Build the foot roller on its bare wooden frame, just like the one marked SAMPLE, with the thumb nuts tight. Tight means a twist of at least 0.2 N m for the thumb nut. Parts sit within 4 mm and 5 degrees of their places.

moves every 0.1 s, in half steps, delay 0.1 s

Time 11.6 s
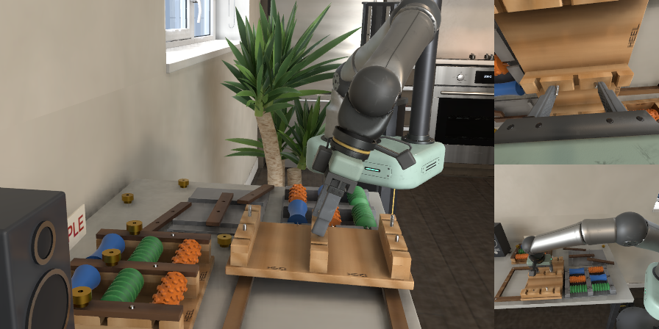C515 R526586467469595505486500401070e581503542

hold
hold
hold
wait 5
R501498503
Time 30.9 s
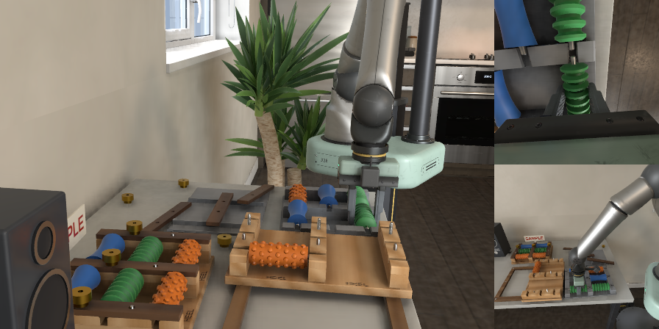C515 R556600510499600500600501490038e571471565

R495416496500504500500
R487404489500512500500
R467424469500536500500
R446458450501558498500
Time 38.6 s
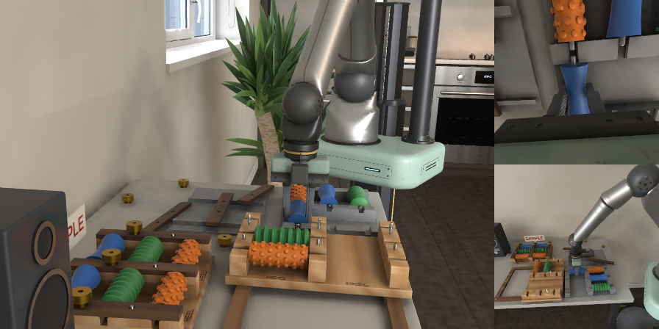C515 R523600513500600500600500491031e554473564

hold
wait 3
R500472500
R501442498e518472526
R500418496500506500500
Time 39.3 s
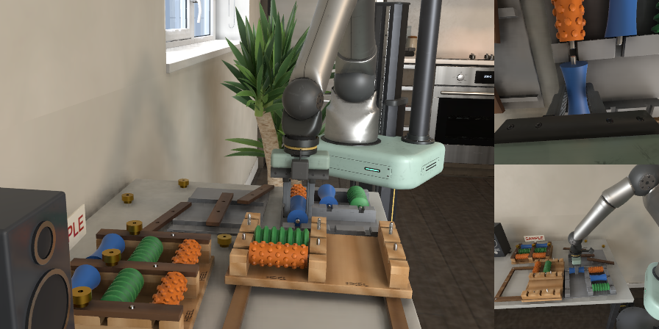C515 R523595513500600500600500491031e554472566

R495408490500516500500
R492428480500538500500
R489458466500558500500
R487482459503566499500
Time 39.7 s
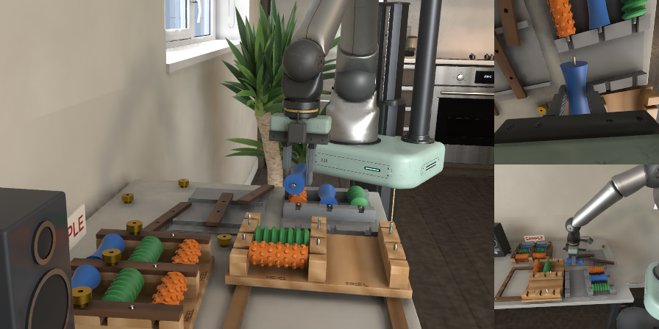C515 R522578509500600500595500470031e559466572

R487490459502568501500
R487496459500568500500
R487500459500566500500
R487500461500566500500
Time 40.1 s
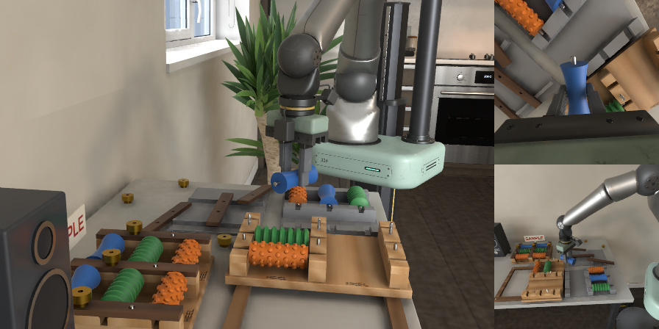C515 R519577500500600501567500426031e561471566

R489500460499568502500
R487502459499568502500e515536465
R487506461500566500500e511538464
R488514464500562500500
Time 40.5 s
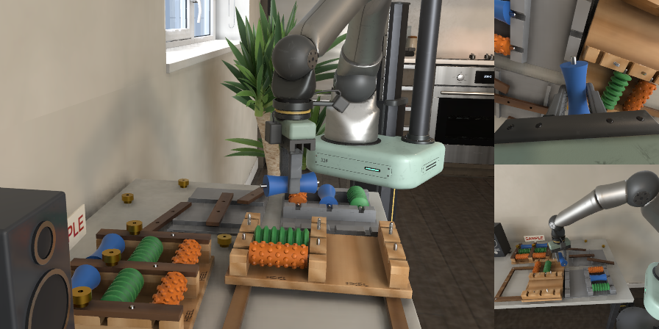C515 R517577491500600501520501402031e563478558

R490524469500554500500
R495538479500534500500
R496542492499514502500
R498526499
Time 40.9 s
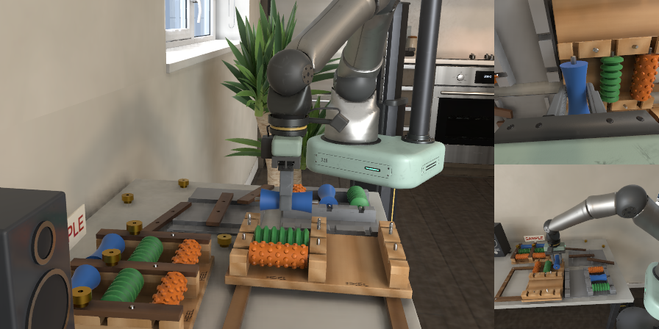C515 R515584485501600502487502401031e564487551

hold
hold
hold
R500504500
R500508500
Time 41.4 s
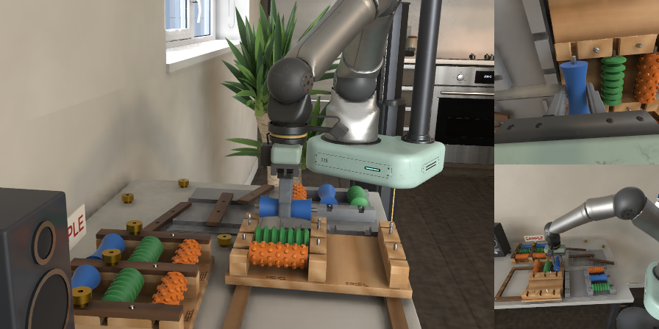C515 R515586485500600501486501401031e564488550

R498510499499498497500
R500510500
R500510500500500500500
R501508498
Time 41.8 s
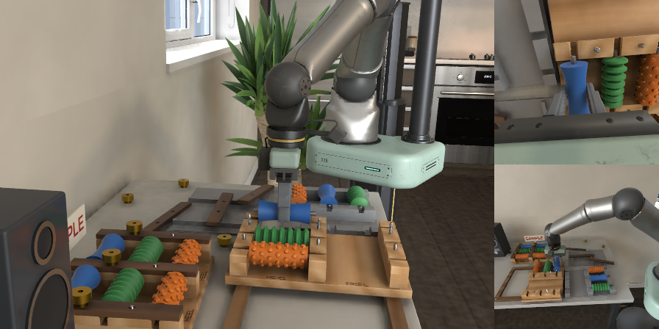C515 R514588485501600501487501401031e563489549

R500508500
R500508500
R500510500
R500510500
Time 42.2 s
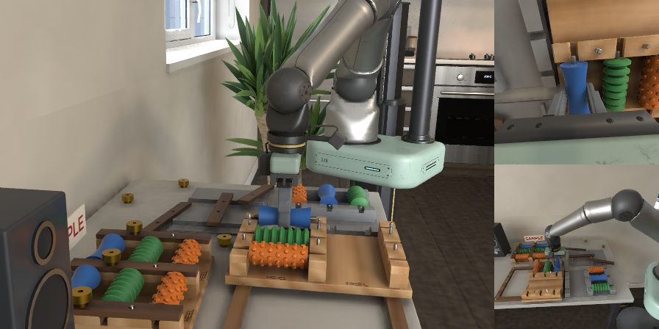C515 R515590485501600501487501401031e563490549

R500510500
R500508500
R500510500
R500510500
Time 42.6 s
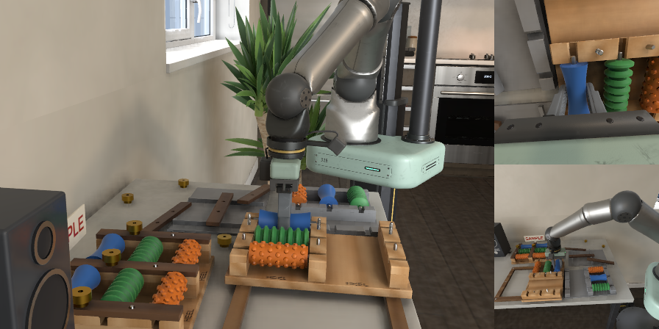C515 R515592485501600501487501401031e562491548

hold
hold
R500502500500500500519
hold
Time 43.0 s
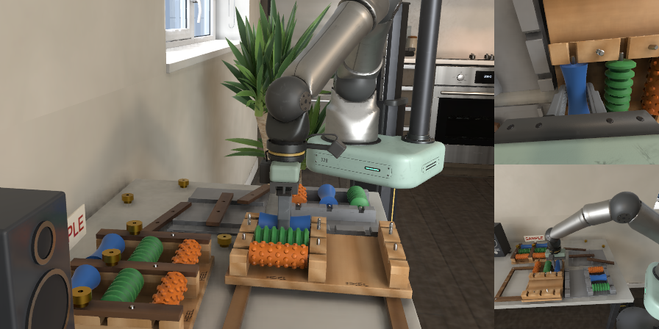C515 R515593485501600501487501401033e562492548

hold
hold
R500496500
R500474500
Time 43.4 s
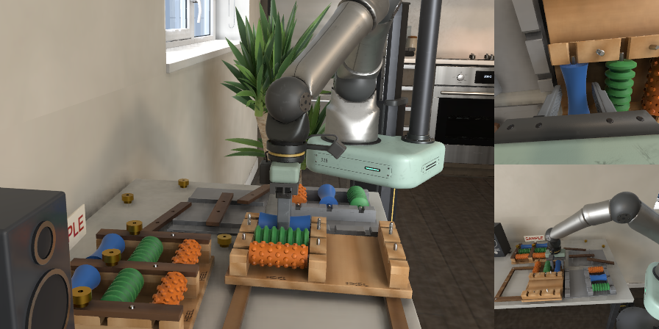C515 R515594485501600501487501401050e562492548

R501450503500498500500
R506430519500486500500
R507426539500470500500
R512448560500452500500
